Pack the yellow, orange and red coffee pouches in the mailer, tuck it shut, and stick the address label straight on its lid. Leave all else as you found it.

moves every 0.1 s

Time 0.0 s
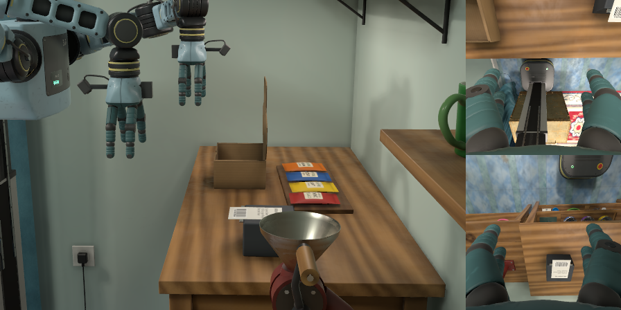C515 R447575547500600500504500600112t519434631i519566631m481566631r481434631e374501529 L475563623500600500496500400112t519566631i519434631m481434631r481566631e443520693

R499499501 L499499501
R499497501 L499498501
R499492501e501493500 L499492501e500493499
R498484501e501485500 L498485502e500485499
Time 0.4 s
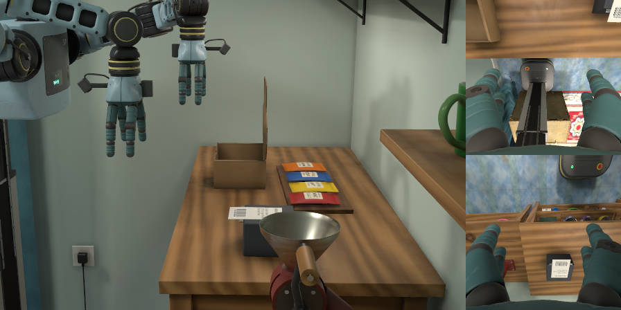C515 R447574547500600500504500600112t519434631i519566631m481566631r481434631e374501529 L475562623500600500496500400112t519566631i519434631m481434631r481566631e443520692

R498476501e501477500 L498476502e500477499
R498469502e500473500 L498469502e499473498
R499467502e501472500 L499467502e499471497
R499467501e501472500 L499468501e499471497
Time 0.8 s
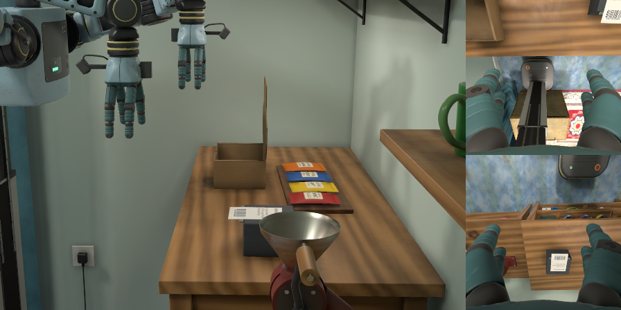C515 R447564548500600500504500600112t519434631i519566631m481566631r481434631e374493529 L475552623500600500496500400112t519566631i519434631m481434631r481566631e443511692

R499470501e501473500 L499471501e500472498
R499472501e501473500 L499472501e500473499
R499472501e501473500 L499472501e500473499
R499473501e502473500 L498473502e500474499
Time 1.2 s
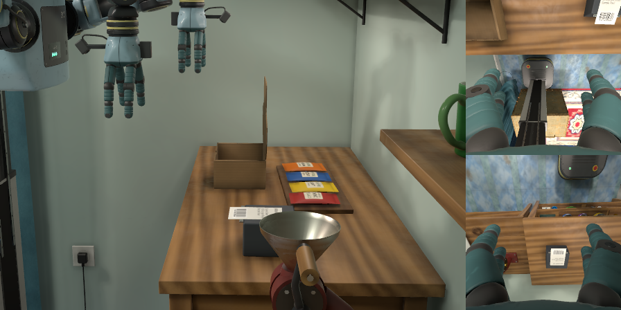C515 R447555547500600500504500600112t519434631i519566631m481566631r481434631e374483529 L475543623500600500496500400112t519566631i519434631m481434631r481566631e443502692

R498473501e502474500 L498473502e500474499
R498474501e501474500 L498474502e500475499
R498473501e501475500 L499474501e500475498
R499476501e502475499 L499477501e500476499
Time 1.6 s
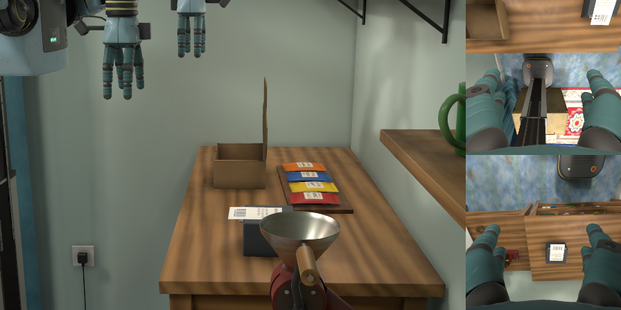C515 R446546547500600500504500600112t519434631i519566631m481566631r481434631e374475529 L475534623500600500496500400112t519566631i519434631m481434631r481566631e443493692

R499482501e503478498 L499482501e501480499
hold
hold
hold
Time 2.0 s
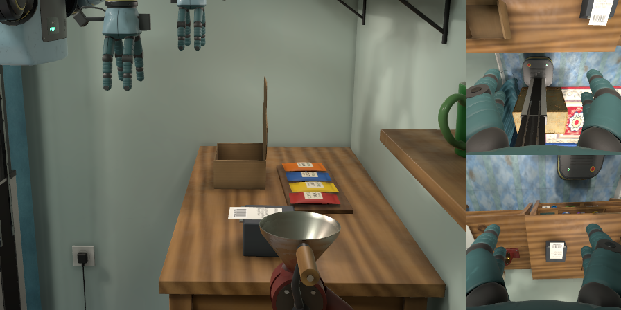C515 R447543547500600500504500600112t519434631i519566631m481566631r481434631e374469529 L475531623500600500496500400112t519566631i519434631m481434631r481566631e443488692

hold
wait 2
B501501504
B503502512
B506504523
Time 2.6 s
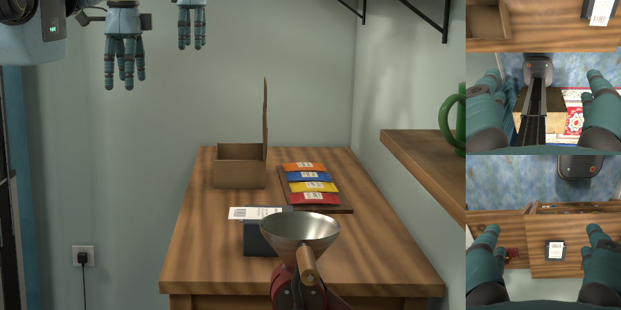C515 R448543548500600500503500600112t519434631i519566631m481566631r481434631e376469529 L475531625500600500497500400112t519566631i519434631m481434631r481566631e443488694

B509505535
B512508546
B514509555
B516511563
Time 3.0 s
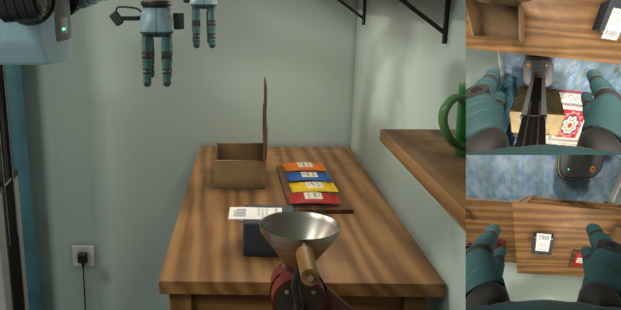C515 R464543563500600500491500600112t519434631i519566631m481566631r481434631e395469535 L482531642500600500510500400112t519566631i519434631m481434631r481566631e442488707

B518512571
B520514577
B521515581
B521515583
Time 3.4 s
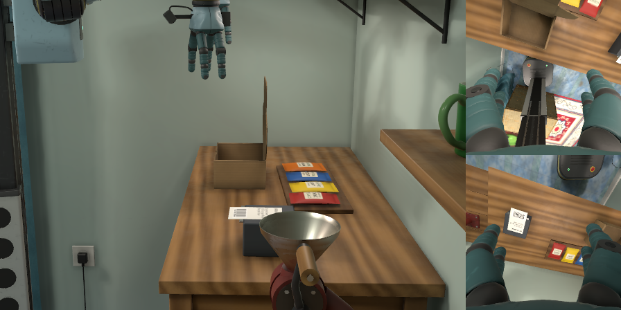C515 R487543593500600500470500595112t519434631i519566631m481566631r481434631e426469551 L488531674500600500530500405112t519566631i519434631m481434631r481566631e435488729

B521515584
B521515583
B520514581
B519513577
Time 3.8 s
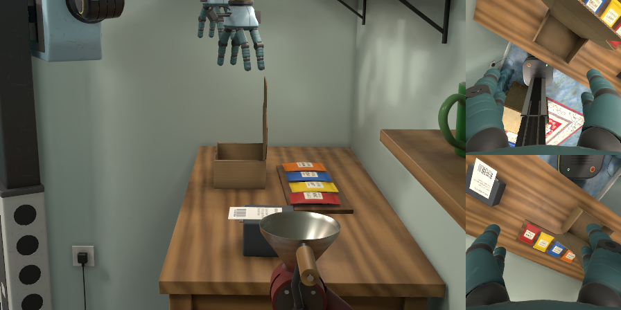C515 R505543631500600500448500586112t519434631i519566631m481566631r481434631e455469575 L487531710500600500552500415112t519566631i519434631m481434631r481566631e422488750

B518512571
B516512564
B514510556
B512508546
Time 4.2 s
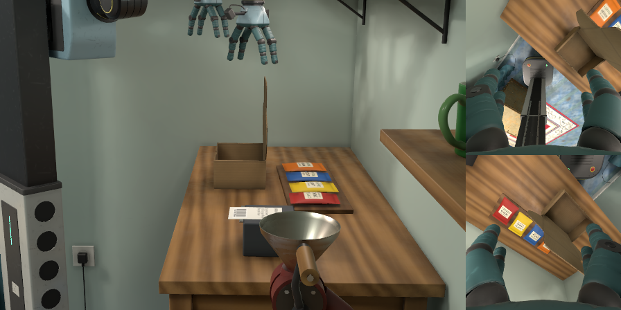C515 R512543663500600500433500574112t519434631i519566631m481566631r481434631e473469599 L479531737500600500567500426112t519566631i519434631m481434631r481566631e408488765

B509506536
B506504525
B503502513
hold
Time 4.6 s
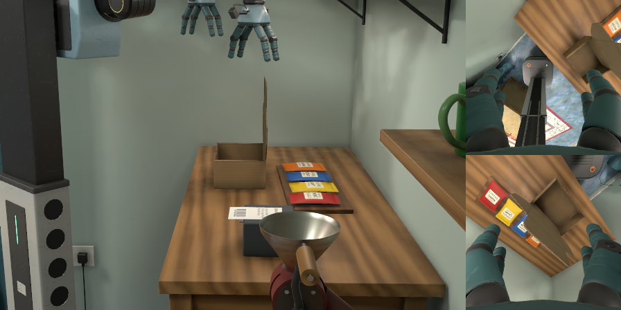C515 R513543677500600500427500569112t519434631i519566631m481566631r481434631e479469610 L474531748500600500573500431112t519566631i519434631m481434631r481566631e402488770

hold
hold
hold
hold
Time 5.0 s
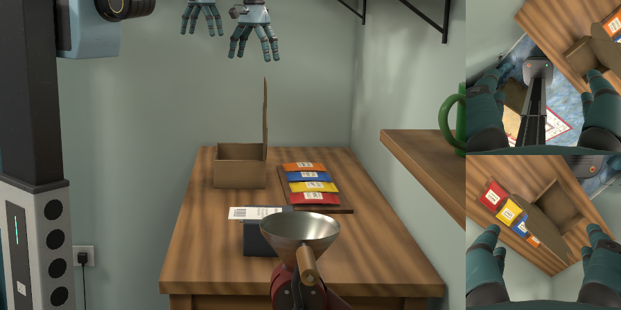C515 R513543676500600500428500569112t519434631i519566631m481566631r481434631e479469610 L475531747500600500573500431112t519566631i519434631m481434631r481566631e402488770

R494517487500503500500t500507500i500493500m500493500r500507500
R490536471500507500500t500512500i500488500m500488500r500512500
R486551457500510500500t500512500
R485555453500511500500t500501500i500498500m500498500r500502500
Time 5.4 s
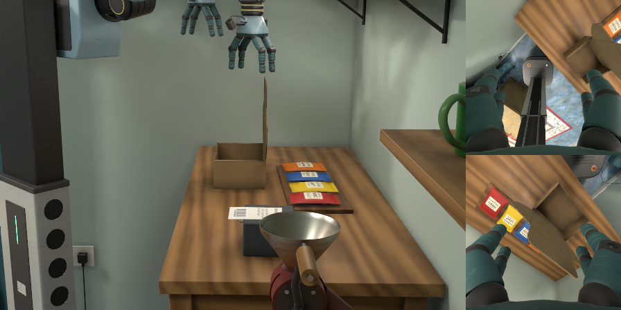C515 R511552670499600500432499573096t519445631i519556632m481556632r481444632e476470606 L475531748500600500573500431112t519566631i519434631m481434631r481566631e402488770

R485555453500510500500t500504501i500492501m500492501r500508501
R485555455499510499500t500501500i500499500m500499500r500501500
R485555456499510499500t500506500i500493501m500493501r500507501
R485555456499511500500t500507500i500490501m500490501r500510501
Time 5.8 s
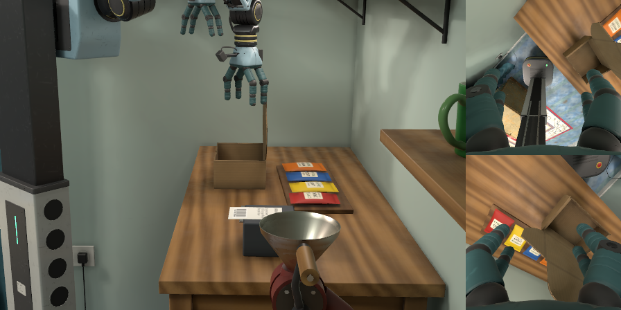C515 R507571654500600500441500581089t519447632i519552632m481552632r481448632e473469604 L474531748500600500573500431112t519566631i519434631m481434631r481566631e402488770

R485555455499511500500t500501499i500500499m500500499r500500499
R485555454500511500500t500501500i500498500m500498500r500502500
R487555453500511499500t500497499i500505498m500505498r500495498
R493554455500511499500i500503499m500503499r500497499
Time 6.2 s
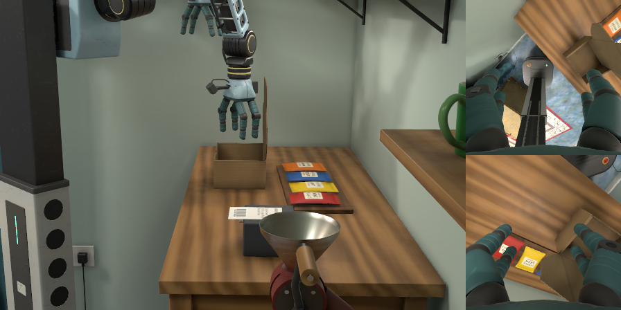C515 R502590640500600501452499587083t519450631i519549632m481549632r481451632e476472605 L475531748500600500573500431112t519566631i519434631m481434631r481566631e402488770

R511548460499512500500
R531540468499513500500t500499500
R551527479499513500500
R564515489499512499500
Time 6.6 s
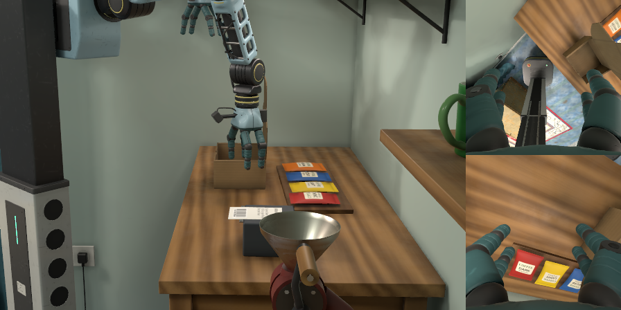C515 R510605628499600500464499593088t519448631i519552631m481552631r481448631e482483603 L475531748500600500573500431112t519566631i519434631m481434631r481566631e402488770

R571507497499512499500
R572503504500511499500
R569504515500512499500
R564506527500512499500
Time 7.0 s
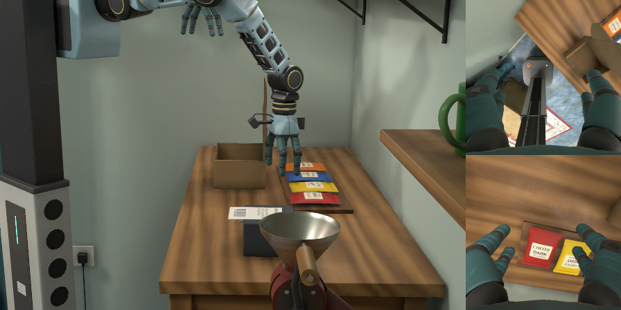C515 R533608627499600500477500597088t519448631i519552631m481552631r481448631e486498603 L475531748500600500573500431112t519566631i519434631m481434631r481566631e402488770

R553509543500513499500
R541511555500512499500
R532513564500512498500
R525512564500511498500
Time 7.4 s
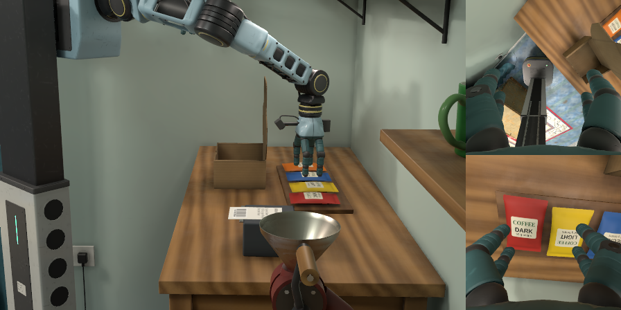C515 R549612642499600500490500600088t519448631i519552631m481552631r481448631e490521610 L475531748500600500573500431112t519566631i519434631m481434631r481566631e402488770

R517507548
R508502528500504499500
hold
hold
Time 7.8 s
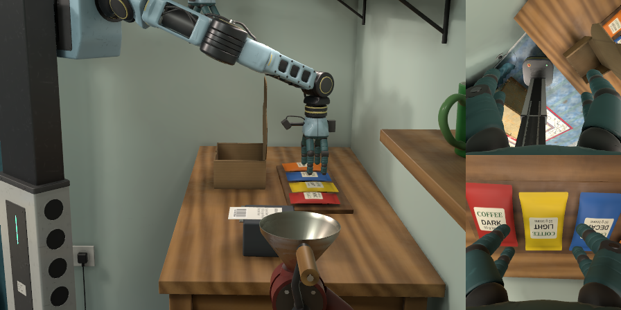C515 R554615655499600499497501600088t519448631i519552631m481552631r481448631e492530619 L475531748500600500573500431112t519566631i519434631m481434631r481566631e402488770

hold
hold
hold
hold
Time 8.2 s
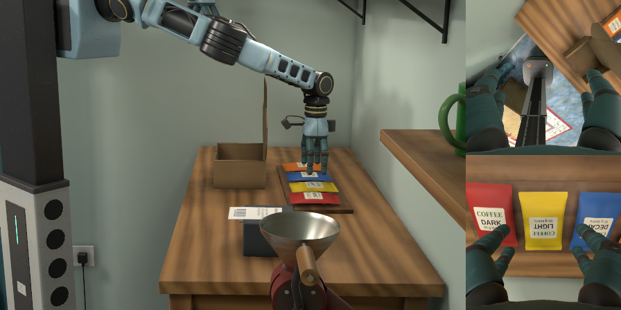C515 R554615655500600500497500600088t519448631i519552631m481552631r481448631e492530619 L475531748500600500573500431112t519566631i519434631m481434631r481566631e402488770

R497497501
hold
hold
hold
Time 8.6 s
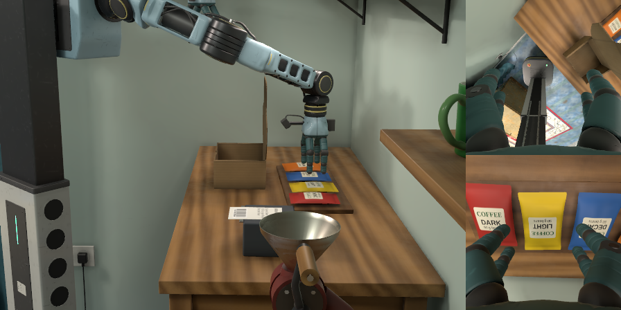C515 R554614655500600500497500600088t519448631i519552631m481552631r481448631e492529619 L475531748500600500573500431112t519566631i519434631m481434631r481566631e402488770

hold
hold
R498509500
R499520500
R498531500
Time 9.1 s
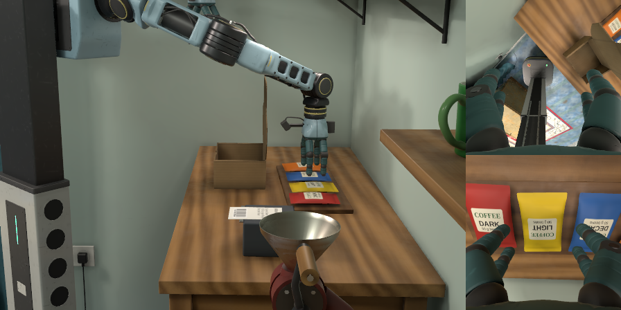C515 R554617655500600500497500600088t519448631i519552631m481552631r481448631e492531620 L475531748500600500573500431112t519566631i519434631m481434631r481566631e402488770

R499534500
R498531500
R498524500
R498515500
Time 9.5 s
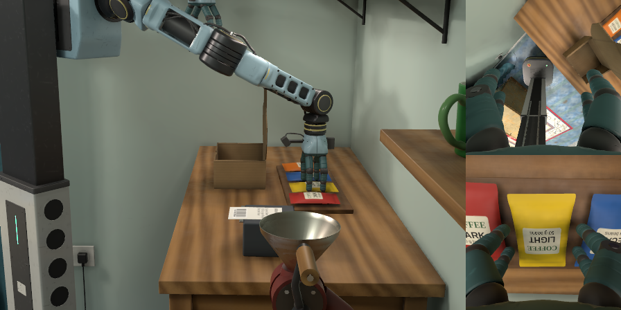C515 R554628655500600500497500600088t519448631i519552631m481552631r481448631e492537626 L475531748500600500573500431112t519566631i519434631m481434631r481566631e402488770

R498509500
hold
hold
hold
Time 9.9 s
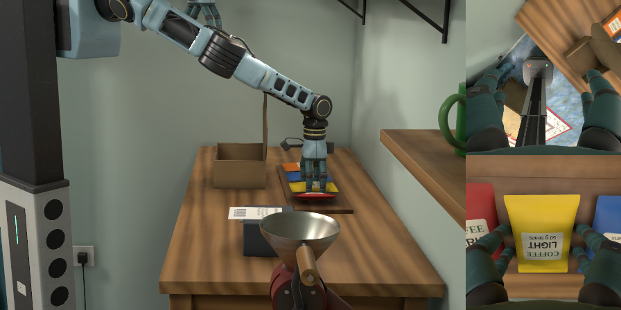C515 R554630655500600500497500600088t519448631i519552631m481552631r481448631e492538628 L474531748500600500573500431112t519566631i519434631m481434631r481566631e402488770

hold
R498499500t500512500i500488500m500488500r500512500
R498498500
Rt500512500i500488500m500488500r500512500
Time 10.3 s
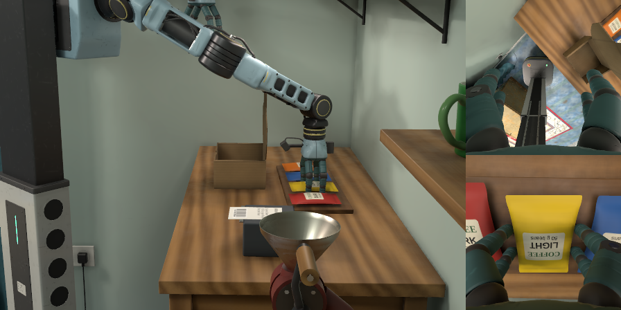C515 R554630655500600500497500600079t519453631i519549631m481548631r481452631e492538627 L475531748500600500573500431112t519566631i519434631m481434631r481566631e402488770

Rt500501501i500496501m500496501r500503501
Rt500504501i500491501m500491501r500507501
R498495499t500507501i500485501m500486501r500512501
R498482499t500508500m500486500r500513500
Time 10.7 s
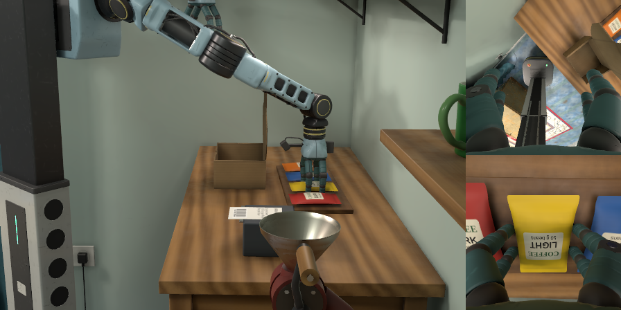C515 R554629655500600500497500600076t519454632i519546632m481546632r481454632e492538627 L475531748500600500573500431112t519566631i519434631m481434631r481566631e402488770

R498467497500499500500i500487500
R493458486500495500500i500489500m500489500
R488457472500491500500t500507500
R482462456500485500500r500511500
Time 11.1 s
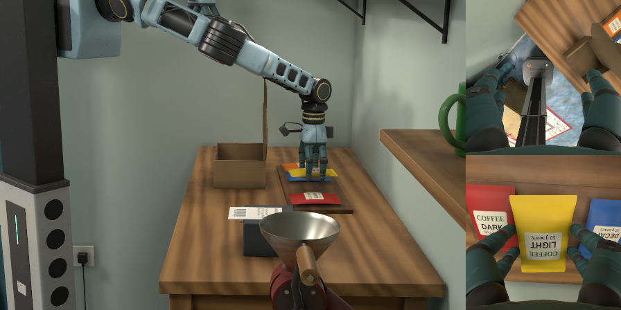C515 R552617650501600500491501600071t519457631i519544632m481543632r481456631e491530617 L475531748500600500573500431112t519566631i519434631m481434631r481566631e402488770

R476468446500481500500
R469474444500478501500
R461478448500477501500
R451482460500476501500
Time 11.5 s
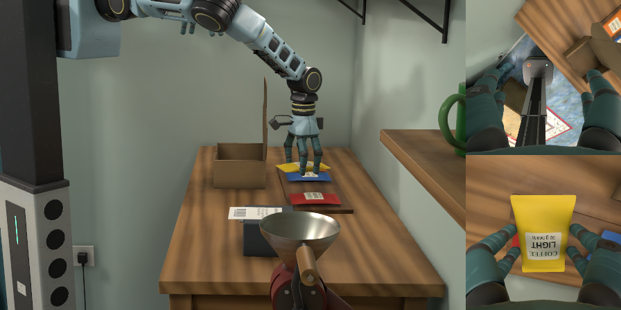C515 R542609632501600500467501594069t519458631i519543632m481543632r481457632e488509605 L475531748500600500573500431112t519566631i519434631m481434631r481566631e402488770

R441486471500476501500i500491500e488437492
R433489484500477501500
R429492492500477501500
R428494499500477501500
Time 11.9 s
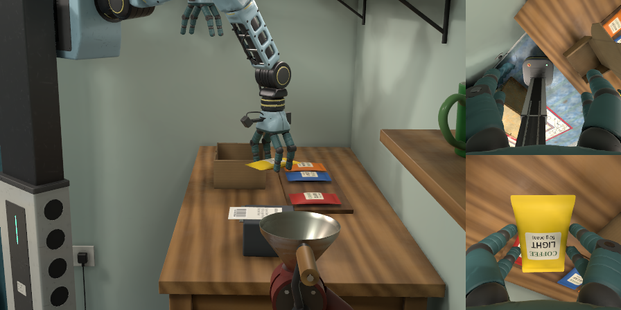C515 R521605627501600500443501582069t519458631i519542632m481542632r481458632e484489603 L475531748500600500573500431112t519566631i519434631m481434631r481566631e402488770

R429495506500477501500
R438496518500477501500
R450496531500476501500
R467496547500476501500
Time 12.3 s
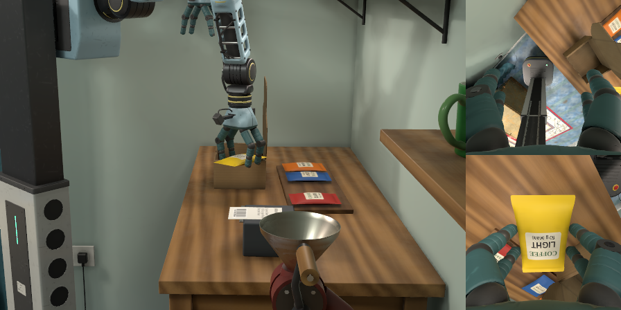C515 R502604633501600499423501564068t519458631i519542632m481542632r481458632e483480606 L474531748500600500573500431112t519566631i519434631m481434631r481566631e402488770

R481497558500476501500
R492497566501477501500
R499497569501478501500
R501496570501479500500
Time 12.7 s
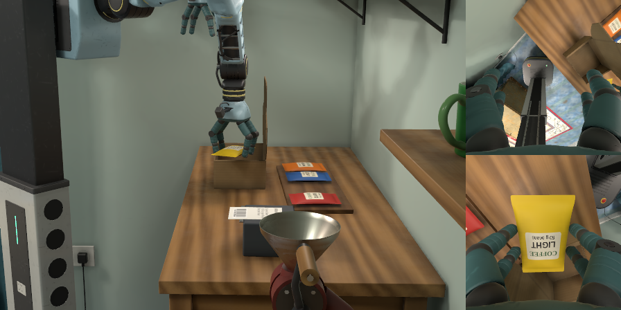C515 R500603655500600499409500542068t519458631i519542632m481542632r481458632e486490605 L475531748500600500573500431112t519566631i519434631m481434631r481566631e402488770

R503496571501479500500
R503496571501479499500
R503496570500479499500e502594520
R502496570500479499500
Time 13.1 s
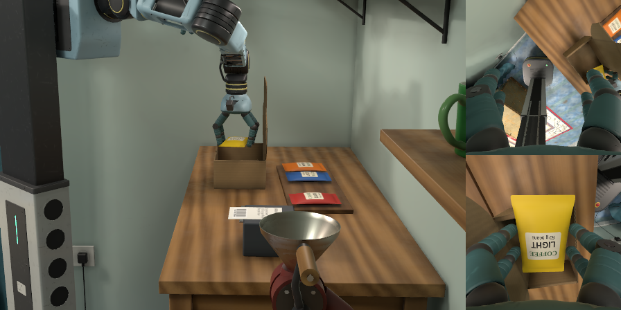C515 R502602678500600500402500519068t519458631i519542632m481542632r481458632e489517606 L475531748500600500573500431112t519566631i519434631m481434631r481566631e402488770

R501496568500479499500
R499498550500485500500
R499498527
hold
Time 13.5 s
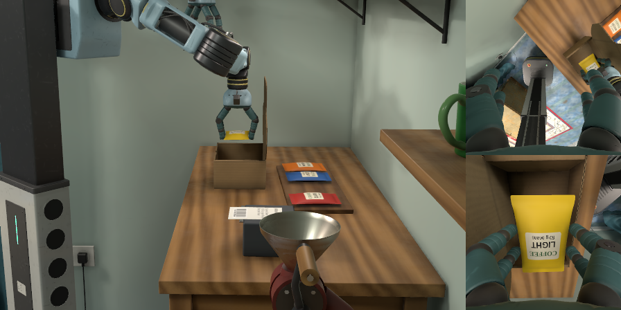C515 R502602694499600499400499503068t519458631i519542632m481542632r481458632e489536619 L475531748500600500573500431112t519566631i519434631m481434631r481566631e402488770

R499499500501499499500
hold
hold
hold
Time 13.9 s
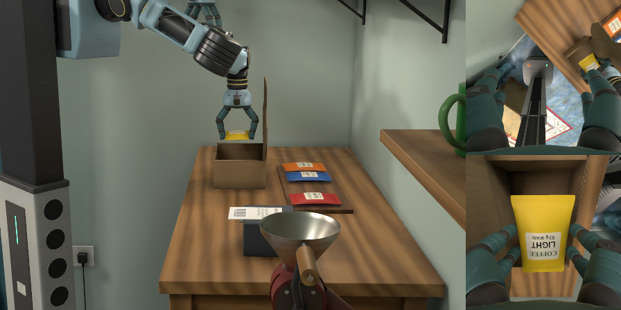C515 R502602693500600500400500502068t519458631i519542632m481542632r481458632e489536619 L475531747500600500573500431112t519566631i519434631m481434631r481566631e402488770

hold
R498499500
R498500499
hold
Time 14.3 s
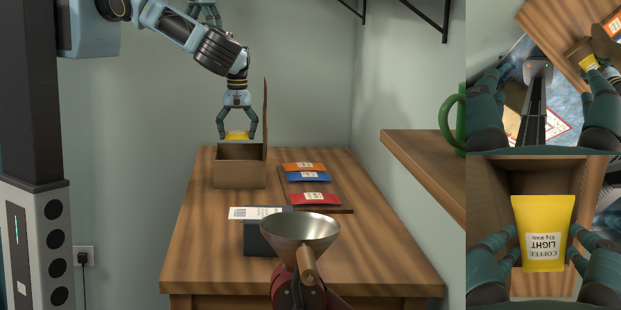C515 R502602694500600500400500502068t519458631i519542632m481542632r481458632e489536619 L475531748500600500573500431112t519566631i519434631m481434631r481566631e402488770

hold
hold
hold
R503514500
R507529499
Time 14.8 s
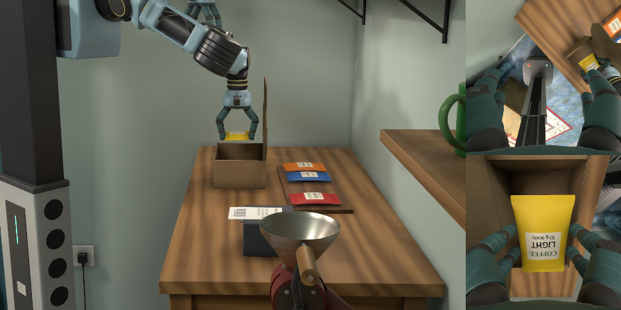C515 R503603694500600500400500502068t519458631i519542632m481542632r481458632e489536619 L475531748500600500573500431112t519566631i519434631m481434631r481566631e402488770

R507544499
R503549499
R500551499
R498550499
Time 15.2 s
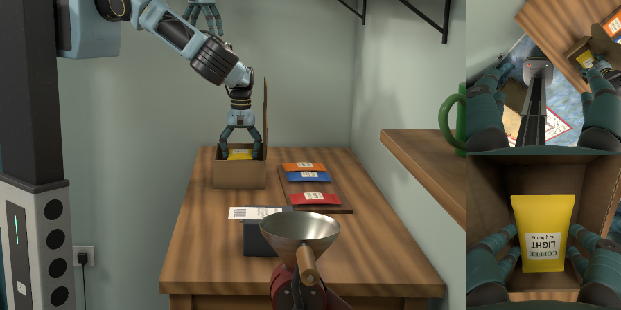C515 R505618693499600500400499502068t519458631i519542632m481542632r481458632e487543622 L475531748500600500573500431112t519566631i519434631m481434631r481566631e402488770

R498542500
R498532500
R498518500
hold
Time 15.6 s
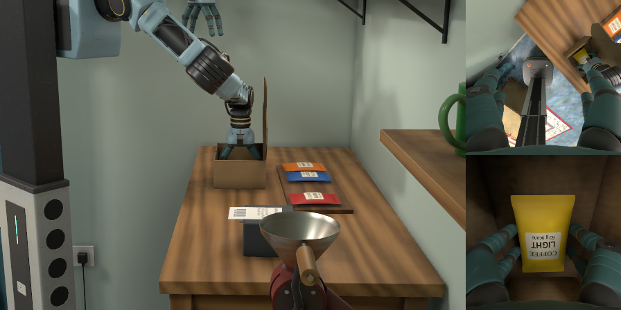C515 R505631693500600500400500502068t519458631i519542632m481542632r481458632e484548625 L475531748500600500573500431112t519566631i519434631m481434631r481566631e402488770

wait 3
R499499500
Rt500503500i500494500m500494500r500506500
Rt500501500i500498500m500498500r500502500
Rt500499500i500501500m500501500r500499500
Rt500497500i500503500m500503500r500497500
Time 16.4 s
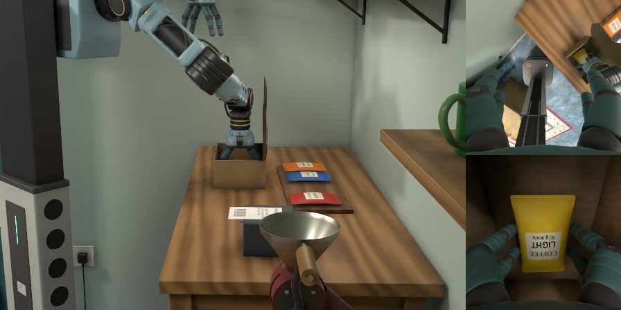C515 R505631693500600500400500502071t519457631i519544632m481543632r481457632e484548625 L475531748500600500573500431112t519566631i519434631m481434631r481566631e402488770

Rt500495500i500505500m500505500r500495500
Rt500490500i500509500m500509500r500491500
Rt500492500
Rt500495499i500505499m500505499r500495499
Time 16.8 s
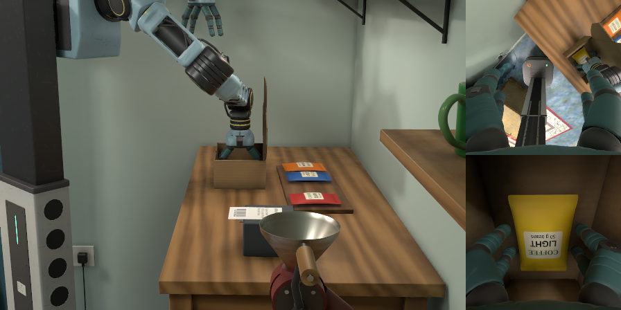C515 R505631693500600500400500502087t519448632i519551632m481551632r481449632e484548625 L475531748500600500573500431112t519566631i519434631m481434631r481566631e402488770

R499496500
R499481500
R499463500
R498448500
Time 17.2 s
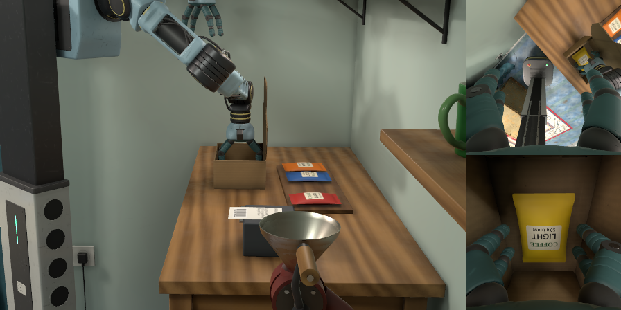C515 R505624693500600500400500502089t519447631i519552631m481552631r481448631e485546624 L475531748500600500573500431112t519566631i519434631m481434631r481566631e402488770

R497442499500502500500
R493439497500507500500
R490438492500513501500
R490445476499518501500
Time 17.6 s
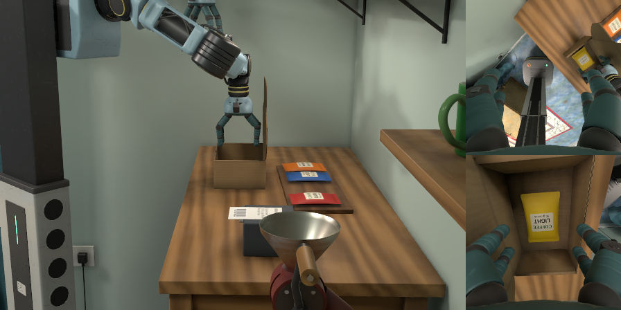C515 R503604692501600501401501511089t519447631i519552631m481552631r481448631e488537618 L475531748500600500573500431112t519566631i519434631m481434631r481566631e402488770

R492453459499521501500
R494462445499521501500
R494466439500521501500
R494469437500521501500e490375484
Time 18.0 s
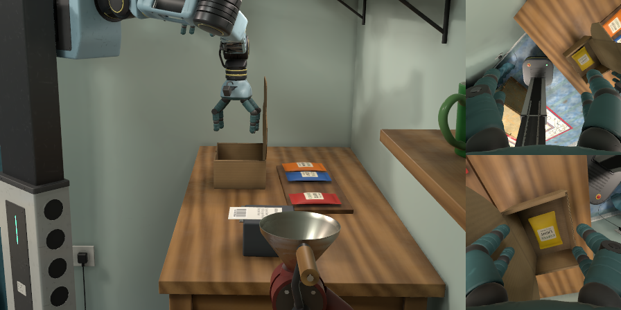C515 R501592675501600501406500534089t519447631i519552631m481552631r481448631e489512606 L475531747500600500573500431112t519566631i519434631m481434631r481566631e402488770

R495469436499522501500
R497469436499523501500
R501470435500523500500
R511472437500525500500
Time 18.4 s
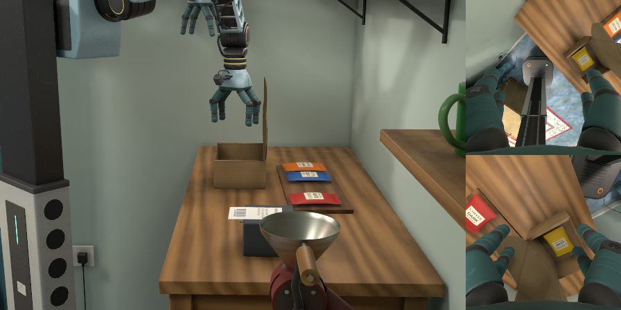C515 R501582654500600500417500556089t519447631i519552631m481552631r481448631e479476604 L474531748500600500573500431112t519566631i519434631m481434631r481566631e402488770

R524476442500526500500
R541484454500527500500
R555492468500525500500
R564498480499524500500
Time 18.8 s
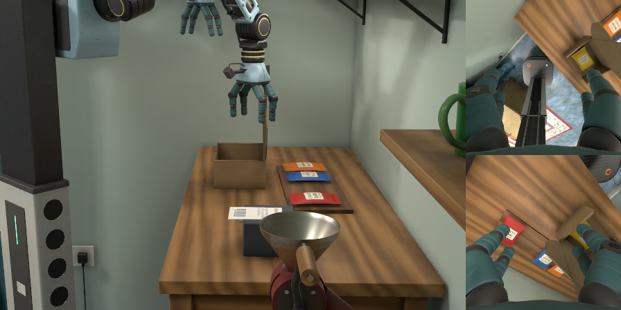C515 R514577639500600501437500578089t519447631i519552631m481552631r481448631e471469602 L474531748500600500573500431112t519566631i519434631m481434631r481566631e402488770

R567503486499523500500
R567509489499523500500
R563516489500523499500
R554530489500524499500
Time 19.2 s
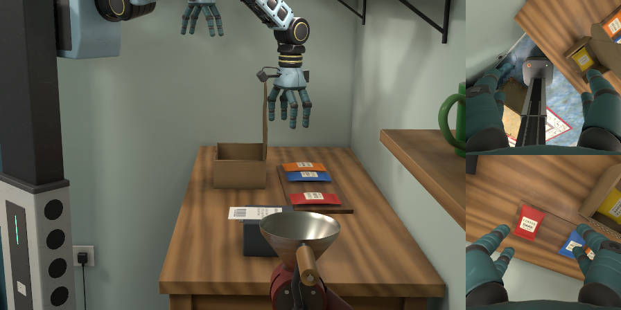C515 R537581635499600500460499591089t519447631i519552631m481552631r481448631e481480603 L475531748500600500573500431112t519566631i519434631m481434631r481566631e402488770

R544544489500525498500
R532557490499525498500
R523564490499524498500
R517567491499523499500
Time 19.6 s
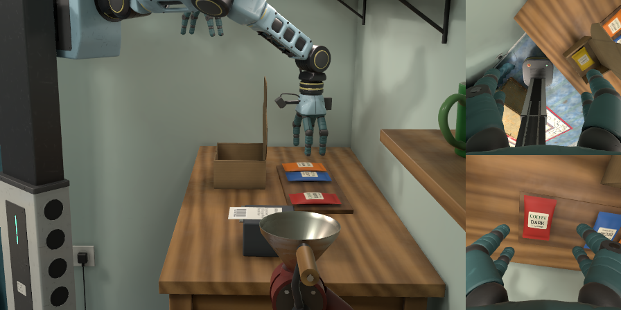C515 R548599632499600500486500599089t519447631i519552631m481552631r481448631e488501604 L475531748500600500573500431112t519566631i519434631m481434631r481566631e402488770

R513565492500521499500
R507547495499515499500
R502526497
hold
